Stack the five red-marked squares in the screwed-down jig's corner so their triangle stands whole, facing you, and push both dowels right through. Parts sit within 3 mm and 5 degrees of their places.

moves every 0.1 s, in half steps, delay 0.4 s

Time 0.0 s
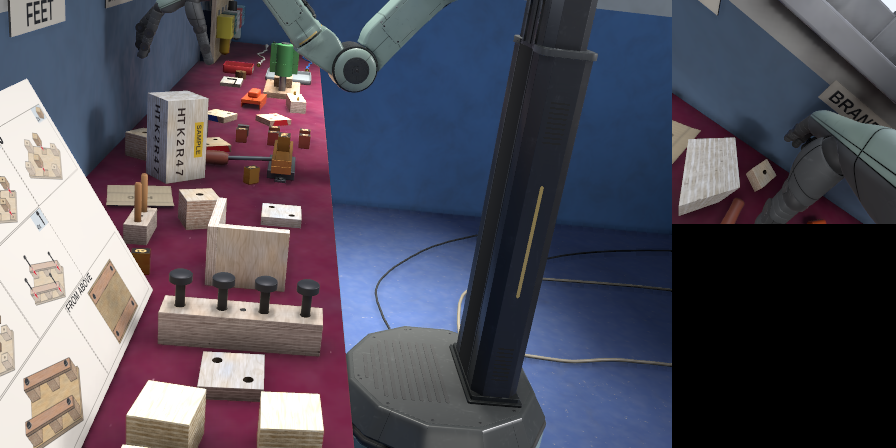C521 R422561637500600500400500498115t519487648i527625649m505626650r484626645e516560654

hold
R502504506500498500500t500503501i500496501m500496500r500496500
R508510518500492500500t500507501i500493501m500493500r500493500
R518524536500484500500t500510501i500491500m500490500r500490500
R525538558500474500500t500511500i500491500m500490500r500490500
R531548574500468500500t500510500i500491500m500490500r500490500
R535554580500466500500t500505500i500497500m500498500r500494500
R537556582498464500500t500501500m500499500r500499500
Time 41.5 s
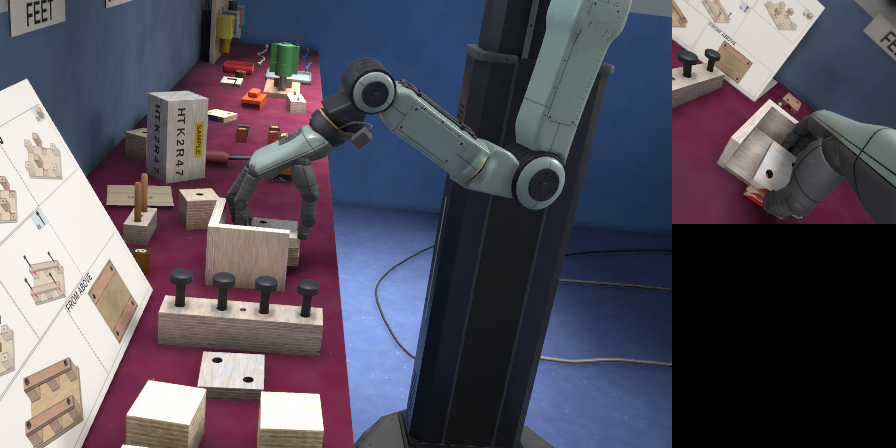C521 R487604512500600500400500495071t520510649i527600650m505600650r484599646e591581544

Rt500493500i500507500m500508500r500508500
Rt500494500i500507500r500508500
Rt500498500r500505500
R500498500
R500486500m500502500
R500472500m500502500
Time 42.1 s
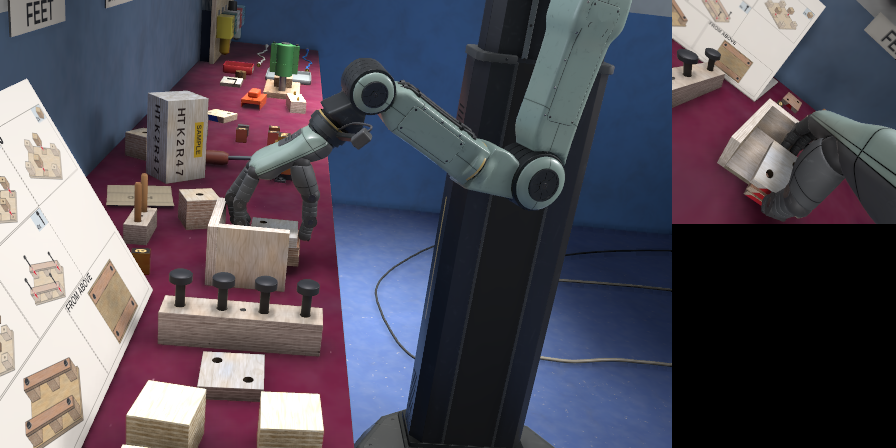C521 R487604512500600500400500495082t520505649i528605650m505605650r484606646e591581544

R500448500m500501500
R498428500
R484428498
R468440496
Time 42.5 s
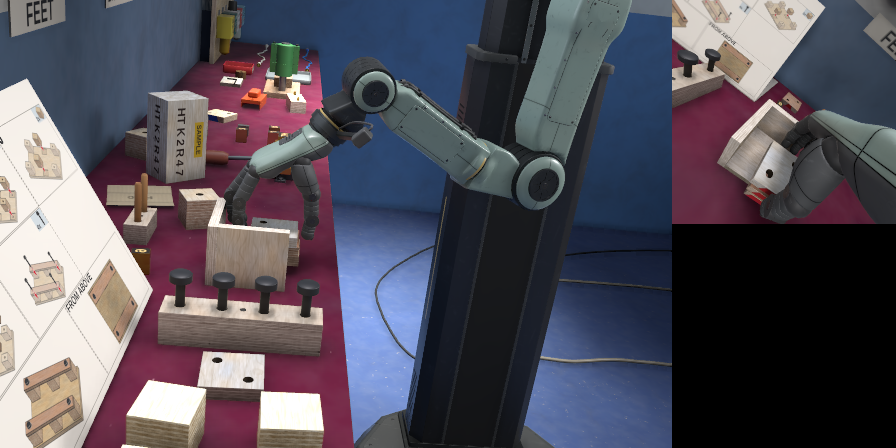C521 R487602512500600500400500495085t520504649i528608650m505608650r484609646e590581544

R440464491500502500500
R416486487500504500500
R404496485
R398498485500502500500
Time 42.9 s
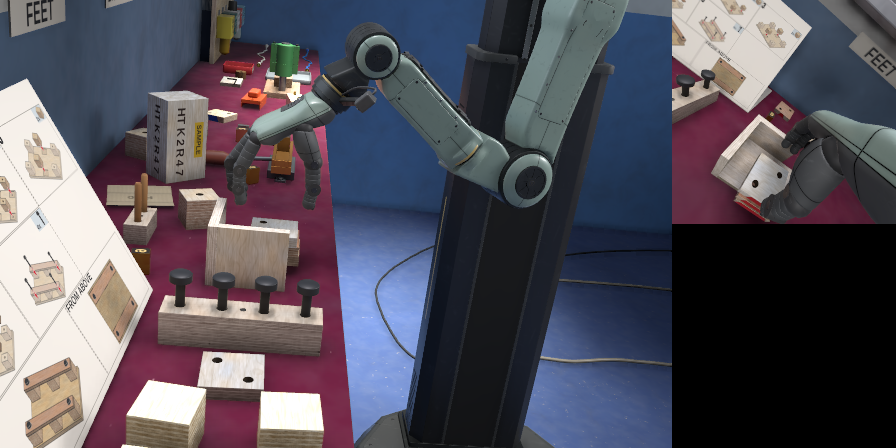C521 R485587512500600500400500495085t520504649i528608650m505609650r484609646e579579540

R398500487500504502500
R398500487
R398500485500502502500
R398500483500504502500
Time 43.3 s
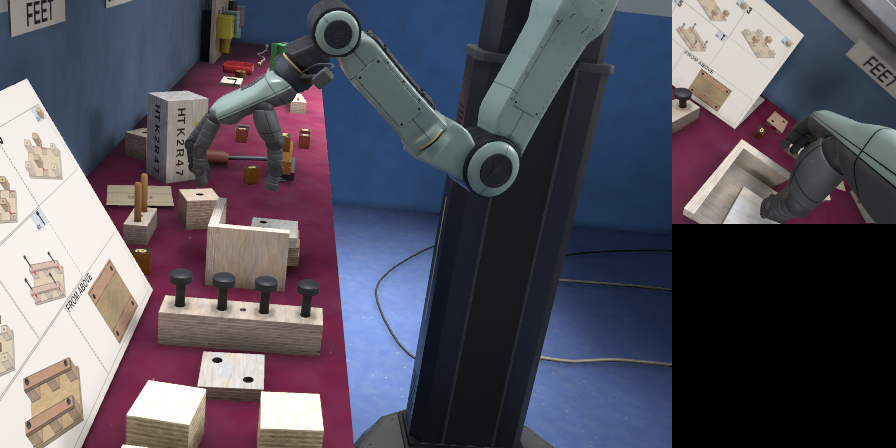C521 R466584509501600500400501497085t520504649i528608650m505609650r484609646e562572536

R398500485
R402500487500502504500
R410506487500504504500
R418512489
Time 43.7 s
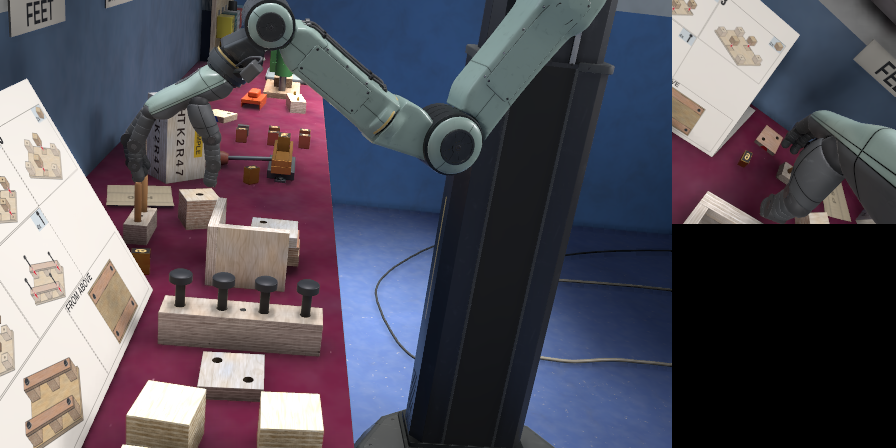C521 R443584506502600500400502499085t520504649i528608650m505609650r484609646e545562532

R440534491
R466558496
R486574498
R496578498
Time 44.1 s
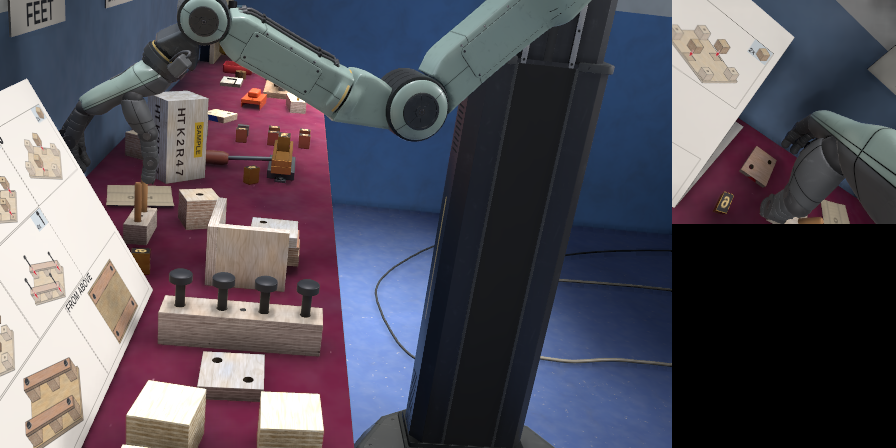C521 R420585503502600500400502502085t520504649i528608650m505609650r484609646e530548528

R502570500
R502554500
R502532500
R502514500
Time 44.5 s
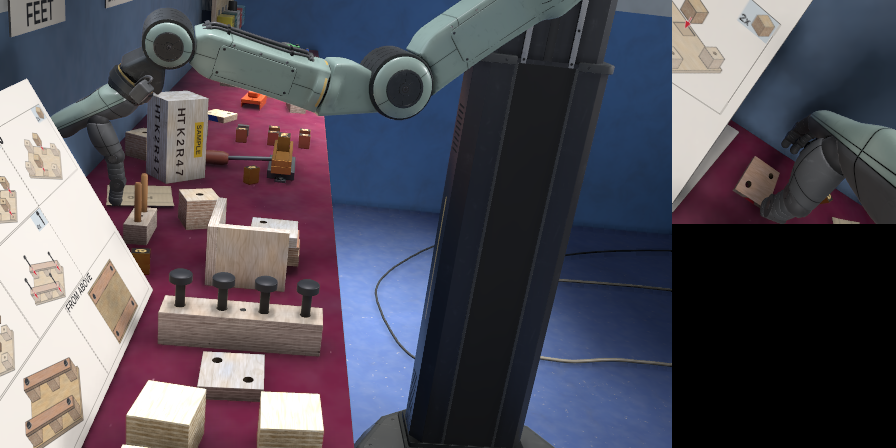C521 R415600502501600500400501502085t520504649i528608650m505609650r484609646e528546528

hold
hold
hold
R500508500
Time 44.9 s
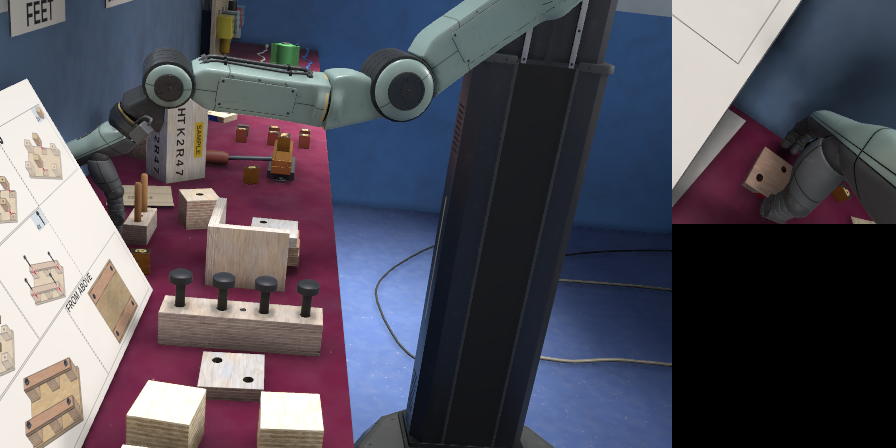C521 R415607502500600500400500502085t520504649i528608650m505609650r484609646e528547528

R502518498
R502528498
R502532500
R500526500
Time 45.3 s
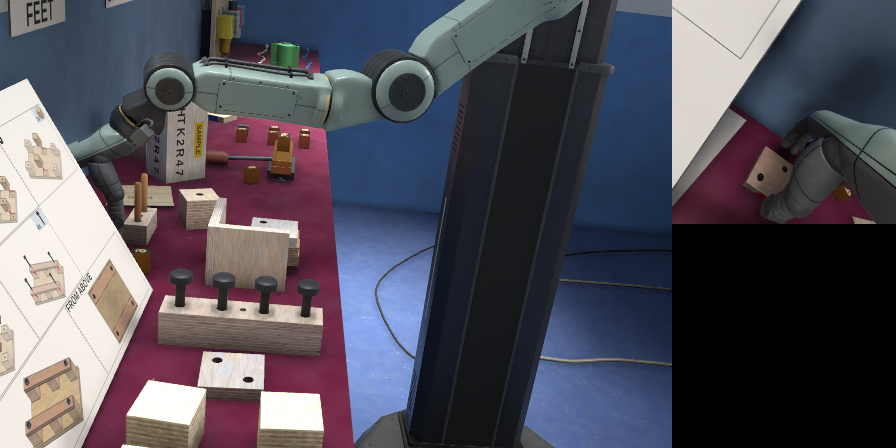C521 R415608502500600500400500502085t520504649i528608650m505609650r484609646e528547528

R500516500
R500506500
hold
Rm500499500
